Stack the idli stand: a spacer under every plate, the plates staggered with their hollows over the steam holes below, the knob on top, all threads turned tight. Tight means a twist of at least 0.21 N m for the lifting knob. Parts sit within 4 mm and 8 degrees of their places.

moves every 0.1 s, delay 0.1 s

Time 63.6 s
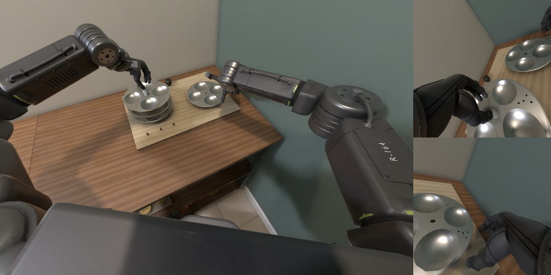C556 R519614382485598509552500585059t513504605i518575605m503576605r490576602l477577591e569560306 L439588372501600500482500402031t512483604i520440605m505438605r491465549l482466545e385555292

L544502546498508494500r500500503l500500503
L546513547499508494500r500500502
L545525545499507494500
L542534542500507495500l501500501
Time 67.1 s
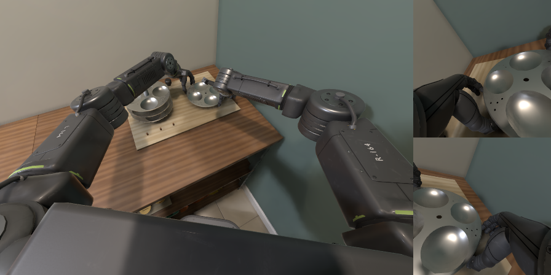C556 R516621384486599509553500585060t511503605i517575605m503576605r490576602l477577591e563563306 L475621405517598494462500407060t511497604i519424605m505424605r492467555l482467550e430570318

R499494500 L502494497t502501500
R499488499 L502488497
R498481499500499501500t504500499 L500481496500500500500t503501500
R495476498500498501500t504500500 L497476494500499500500
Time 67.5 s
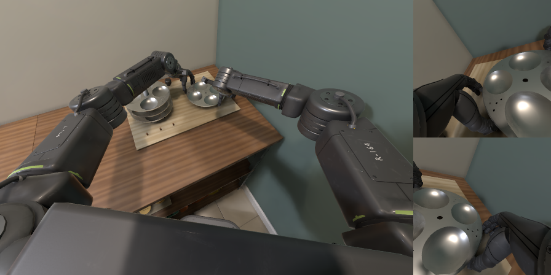C556 R516619384486599509553500585060t510503605i517576605m503576605r490576602l477577591e564562306 L475619405516598493463500407060t511497604i519424605m506424605r492467555l482467550e429569317

R489472497500496500500t505500500 L489472490500496500500t504500500
R483469496500493500500i502500501 L482469486500494500500t504500501i502501500
R478464495500491500500t505501500 L475464481500492500500
R474460495500489501500t505501500 L470460478500490500500
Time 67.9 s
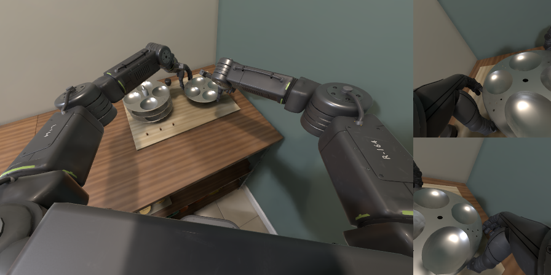C556 R513612383485599508550500587061t511502604i517576605m503576605r490576602l477577591e563559306 L472612403516598494466500406061t511497604i519424605m506424605r492467555l482467550e422567316

R472457494500489501500t506501500i502499500e489476503 L468457477500489500500t504499500e460479486
R471456494500488500500e486469503 L467457476500489500500t502498500i501503500m500502500e462479484
R469457494500488500500e483468502 L467457475500489500500t502495500i501504500m500503500r500500498l501500498
R468459494500487500500t506501501i501498500 L465460474499488500500t501495500
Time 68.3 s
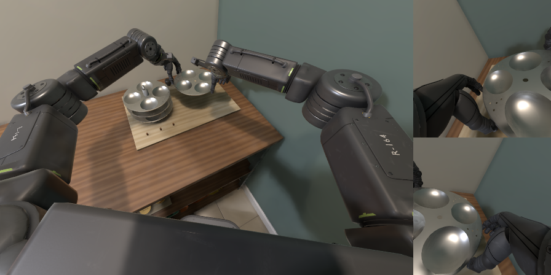C556 R505599382484599506539500592061t511503604i518576606m503576605r490576602l477577591e561551307 L461599396517599496478500403060t511497605i519424605m506424605r492467555l482467550e408561311

R464464494500486501500 L463464472499487500500r500500497
R461470494500485501500 L460470470499486500500t502497500i501502500l500500498
R459480493501485501500t506502500 L458479468500485500500t502499500m500499500r500499498
R457487493501484501500 L457487468500485500500r500499499l500499499
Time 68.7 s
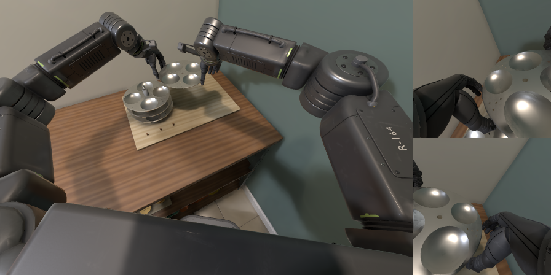C556 R494587380483599504525501597061t512502605i518575605m503576605r490576602l477577591e556544308 L449587388517599499493500400056t510495604i519424605m506427605r492467553l482467548e396556304

R457494493501484501500 L458494467500485500500t503500500i501502500r500499500l500499500
R456497493500484500500 L459498468500485500500r500500501l500500501
R455499492500484500500 L459499468499485500500t503500500m500499500
R455499492500484500500t506502501 L460499468500485500500r500500501
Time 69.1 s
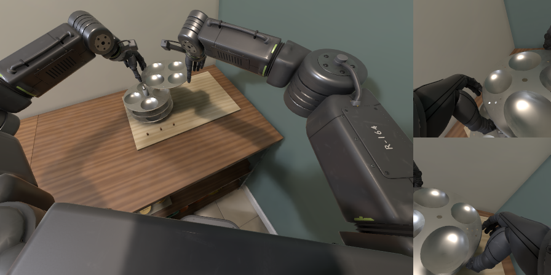C556 R478585378483599500505500600061t513502604i518575605m503576605r490576602l477577591e544545308 L432585377517598502513500401058t510495604i518423605m506426605r492466552l482467547e383555289

R456499492500485501500 L462499469500485500500r500500501l500500501
R460500493501486501500t505503501 L466500471500486500500
R466503494501489501500e467504494 L473503477500489500500t502500500r500500501
R474507495501492501500t503501500i500499500e474503494 L480506482499492500500
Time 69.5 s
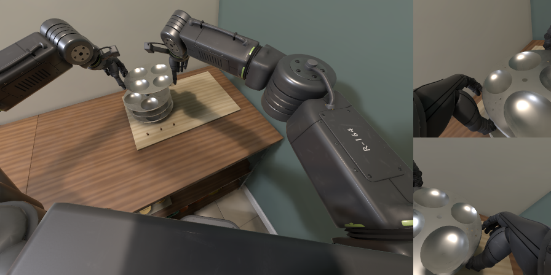C556 R466585377483599498489501599061t513502605i518575605m503576605r490576602l477577591e536546307 L421585368517598505527500404059t510496604i518423605m506425605r492466553l482467548e378554281

R484510496500495501500t501505500i500497500m500498500 L488510488499495500500
R491511497500497501500t501505500 L495511493
R496508497t501506500i500497500 L499508497l501500501
hold
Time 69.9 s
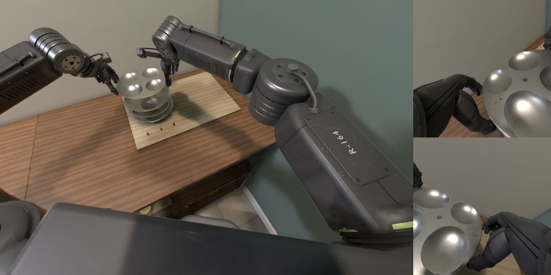C556 R460588376483598496482500598058t511504605i517575605m503575605r490576602l477577591e530547306 L415588364517598505535499406059t510496604i518424605m506425605r492466554l482467549e376553275

R500501497t502503500i500498500
Rt502502500i501499500m500501500
R500499498t502501500
Rt502501500
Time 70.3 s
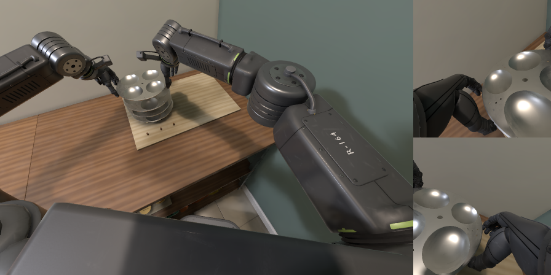C556 R459589376483598496482500598058t510505604i517576605m503574605r490576602l477577591e530548306 L415589364516598505535499406059t510496604i518424605m506425605r492466554l482467549e375553275

Rt502500500
Ri501499500
R500500497 L502499498
R501501497500499500500 L503501498501500500500
R501503497 L503503497
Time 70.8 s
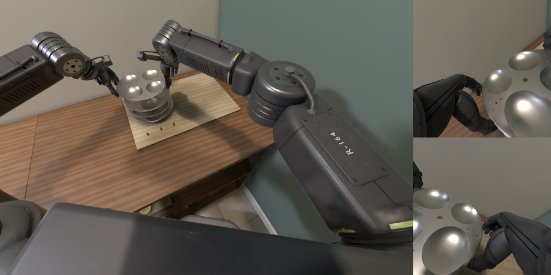C556 R459589376483598496481500598059t510503604i517576605m503575605r490576602l477577591e530548306 L415590364516598506535499406059t510496604i518424605m506425605r492466554l482467549e375553275

R501504498 L503504498
R500505498 L502504498500500500500
R500505498 L502504499
R500504498 L502504499
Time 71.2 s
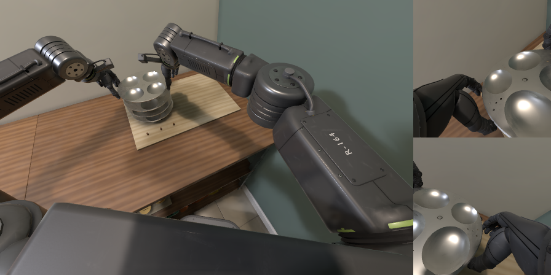C556 R459591376483598496481501598059t510503604i517576605m503575605r490576602l477577591e530549306 L415592363516598506536500407059t511496604i518424605m506425605r492466554l482467549e375554275

hold
hold
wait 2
R500501497t503500500m500501500 L501501499t502500501i501501501
R500504497t503499500i501500500m500502500r500501500l500501500 L501503499t502501501i501500501m500498501r500500501
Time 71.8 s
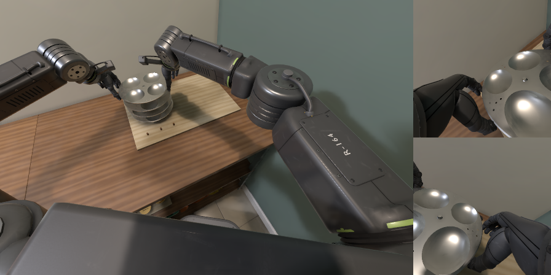C556 R459592376483598496481501598059t510503604i517576605m503575605r490576602l477577591e530550306 L415592363516598506536499407059t511496604i518424605m506425605r492466554l482467549e375554275

R500506497t503498500i501501500l500502499 L501505499t502502500i501499500m500497500
R501505498i501502500m500502500r500502500 L501505499t502502500l500500501
R504503499 L498504498i502499500
R507501499t503499501 L495501497t503502500
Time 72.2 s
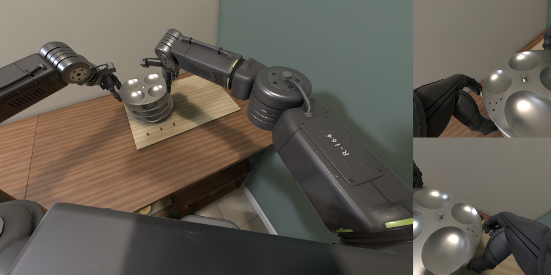C556 R459594376483598496481501598062t511502604i517577605m503577605r489577602l477577591e530551306 L415594363516598506535500407062t511498604i519423605m506423605r492466555l482467550e375554274

R510500500i501501501 L492499496
R511499501 L491499496t501500500
R509499500i500499500 L493499497
Rt499500500 Lt499500500
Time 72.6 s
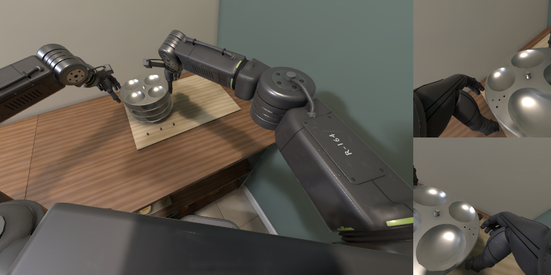C556 R461595376483598496481500598065t513501605i518579606m503577605r489578602l477577591e533551306 L413595363517598506535500406064t513499604i520422605m506422605r492466555l482467550e374554273

hold
R501499499
hold
hold
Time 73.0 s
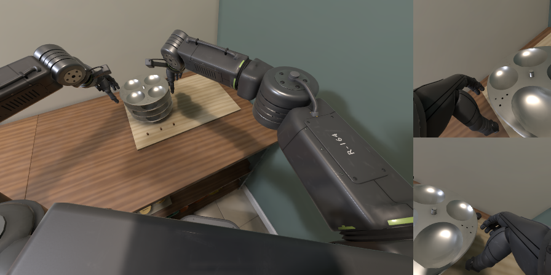C556 R462595377483598496481501598064t512501605i518577605m503577605r489578602l477577591e534551307 L412595363517598506535500406064t513499604i520422605m506422605r492466555l482467550e374554272

hold
hold
hold
L502499499
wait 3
R502492498 L500492499t500497500i500503500m500503500
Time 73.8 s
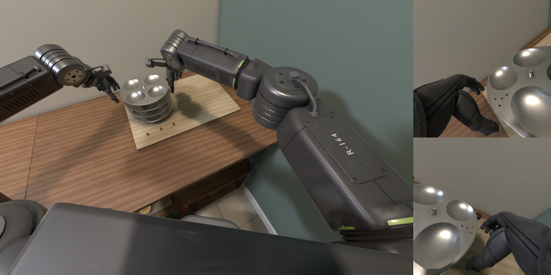C556 R462595377483598496481501598064t512501605i518577605m503577605r489578602l477577591e534551307 L412595363517598506535500406064t513499604i520422605m506422605r492466555l482467550e374554272

R503484497 L500484500t500494500i500505500m500505500
R504475488 L504476506500501501500i500505500
R506472476 L511473514500502502500t500495500i500505500m500505500
R507477459e534482504 L522480529499503503500i499502500m500501500e517500538
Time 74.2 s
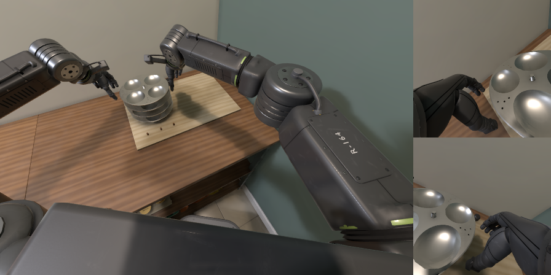C556 R463591376483598496481500598064t512501605i518577605m503577605r489578602l477577591e535549307 L412591363516598506535500406056t513495604i520426605m506426605r492466555l482467550e375553273

R508485446 L531488541499505504500t500493500i499503500m500503500r500500498l500500498
R509491436 L538495549499506505500t500499500i500501500m500501500r500501500l500500499
R509493432e533482499 L540498552500506505500t500495500i500504500m500504500r500500499l500500499
R508493430e526472496 L541499553500506505500t500501500i500501500m500501500r500500501l500500501
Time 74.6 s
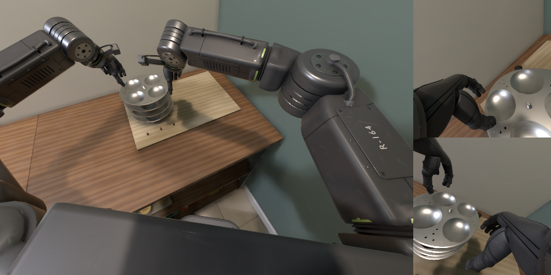C556 R465585361483598497481500598064t512501605i518577605m503577605r489578602l477577591e547544308 L420586375513599503530499405048t513490604i520430605m506429605r492466554l482467549e382554287

R508494430e520463493 L541499553500506506500r500500501
R508495430e513460491 L541499553500506506500
R509495432e508459489 L541501552500506506500
R509496437e503458487 L539509550500506505500
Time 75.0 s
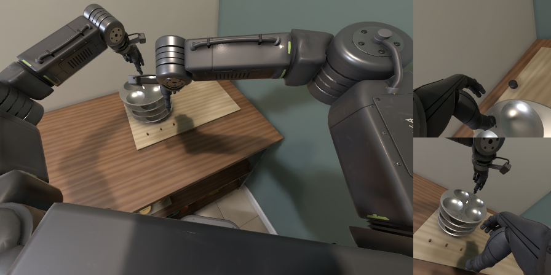C556 R467582338482598498481499598064t512501605i518577605m503577605r489578602l477577591e555533306 L433586393507600501523499403047t513490604i520431605m506430605r492466555l482467550e397554304

R508496444e500464487 L536520546500506505500
R506497456e498475490 L529536538500505504500
R504498468 L522547528501504504500
R502499480 L514551518
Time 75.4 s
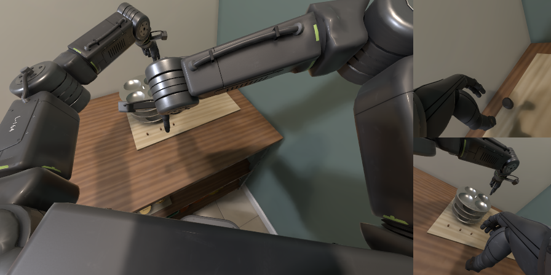C556 R469581318482598497481500598064t512501605i518577605m503577605r489578602l477577591e555520302 L445593411502600499516499401047t513490604i520431605m506430605r492466555l482467550e422556318

R501499490 L509548511
L505539505
L503528502
L501516500
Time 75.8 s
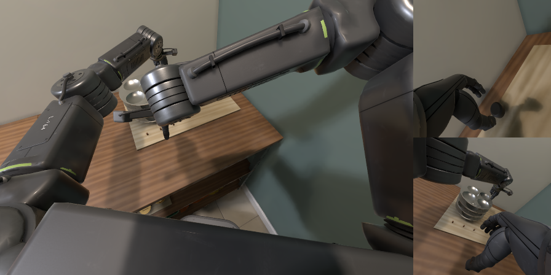C556 R469581315483598496481500598064t512501605i518577605m503577605r489578602l477577591e555519301 L448607415500600500515500401047t513490604i520431605m506430605r492466555l482467550e428561319

hold
L501502498
hold
hold
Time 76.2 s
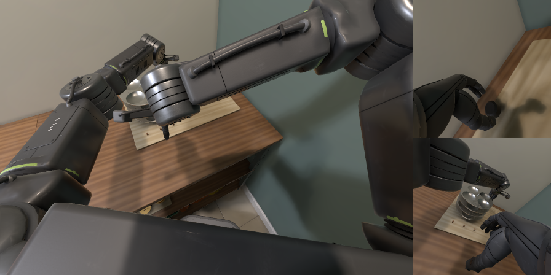C556 R469581315483598496481500598064t512501605i518577605m503577605r489578602l477577591e555519301 L448612415500600500515500401047t513490604i520431605m506430605r492466555l482467550e430563319

hold
hold
hold
L500499497
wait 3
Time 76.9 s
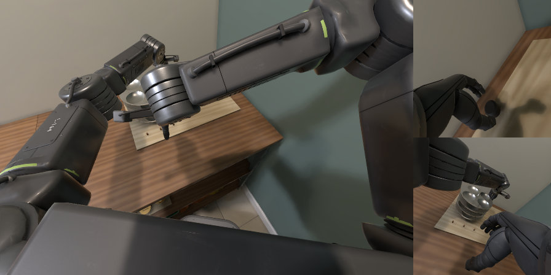C556 R469581315483598496481500598064t512501605i518577605m503577605r489578602l477577591e555519301 L448612415500600500515500401047t513490604i520431605m506430605r492466555l482467550e429563319

L501498498
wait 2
L501505498t500494500i500506500m500506500
L501512497500501500500t500489500i500511500m500511500
L501517497t500488500i500512500m500512500
L501516497t500496500i500501500m500501500
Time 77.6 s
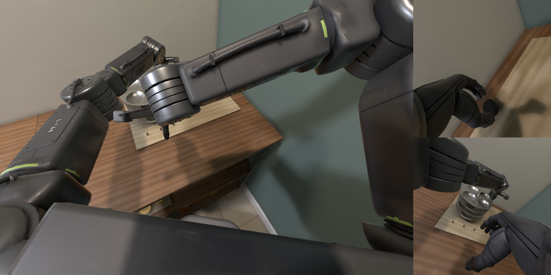C556 R469581315483598496481500598064t512501605i518577605m503577605r489578602l477577591e555519301 L448614415500600500514500401033t513484605i520438605m506438605r492466555l482467550e429564319

L501511497i500501500m500501500
Lt500499500i500502500m500502500
Lt500494499i500506499m499506499r500500499l500500499
Lt501489498i500507499m499507499r500500497l501500498
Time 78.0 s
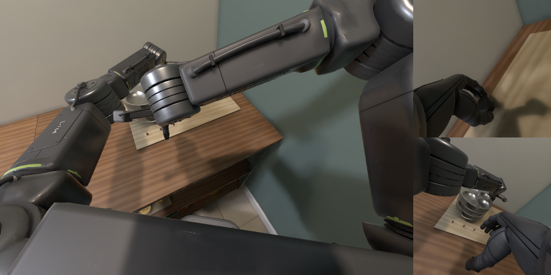C556 R469581315483598496481500598064t512501605i518577605m503577605r489578602l477577591e555519301 L448618415500600500514500401028t513482605i520441605m506440605r492466555l482467550e430566319

Lt501488497m500506498
Lt501487497i499506499m500506498l501500498
Lt500491498i499504499m500504498r500500498l500500498
Lm500505499r500500498l500500498
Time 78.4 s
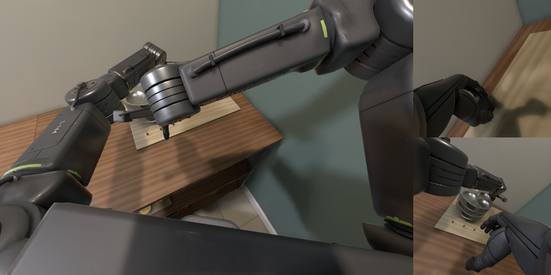C556 R469581315483598496481500598064t512501605i518577605m503577605r489578602l477577591e555519301 L448618414500600500514500401026t513481604i520443605m505442605r492466552l483467547e430566319

Lr500500498l500500498
Lr500500498l500500498
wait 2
L501492498r500499498l500499499
L501483498
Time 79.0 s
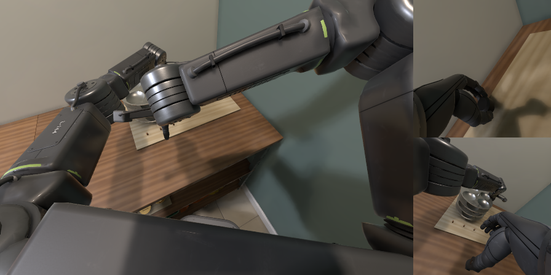C556 R469581315483598496481500598064t512501605i518577605m503577605r489578602l477577591e555519301 L448618414500600500514500401026t512481604i520443605m506442606r492467550l482467545e430566319

L500473496
L499465492e485482500
L497455485t501491498r499499499l500499499e475481497
L495447479e468477493
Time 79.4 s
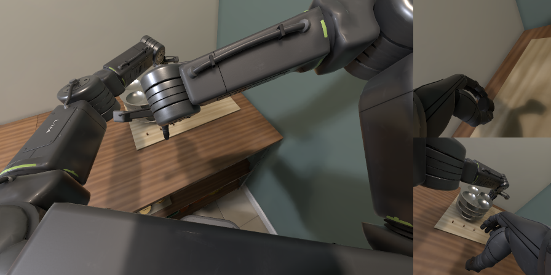C556 R469581315483598496481500598064t512501605i518577605m503577605r489578602l477577591e555519301 L448611414500600500514500401026t512481604i520443605m506442606r492466548l482466544e427563318

L494440474499501500500t501490498
L494438471t501489498i499505499m500506498r500499499
L493440465t501487498i499506499
Re500500500 L491447458500501500500e462474481
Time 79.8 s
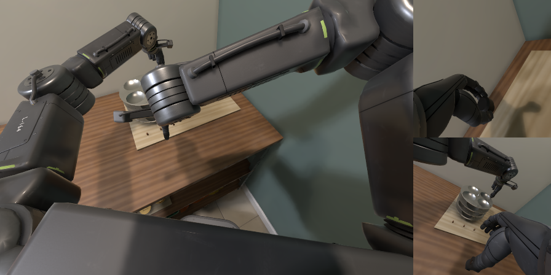C556 R469581315483598496481501598064t512501605i518577605m503577605r489578602l477577591e555519301 L446590406500600500513500401026t513481604i520443605m506442606r491464547l482465543e413554314

L488463448500502500500t501488497e455472474
L485479439e449472464
L484492435t501490498i500505499e451475460
L485498436498501500500e457477459
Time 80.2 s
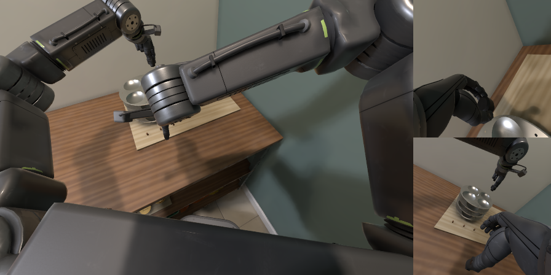C556 R469581315483598496481501598064t512501605i518577605m503577605r489578602l477577591e555519301 L442579392499600501512502401026t513481604i520443606m506442606r492464547l482465543e401547307

L488503446t501488498e467488466
L491507458498501499500t501488497i499506498e476495473
L495511473e485502483
L497513485t500490498i499505499e492504491
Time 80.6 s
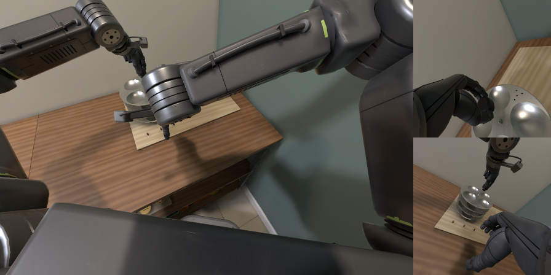C556 R470581315483598496481501598064t512501605i518577605m503577605r489578602l477577591e555519302 L438580372500600501511501401025t513481605i520443605m506442606r492464547l482465543e387542293

L499510493499501500500i499504499e497504497
Lt500492498m500505498
hold
Lt501491498
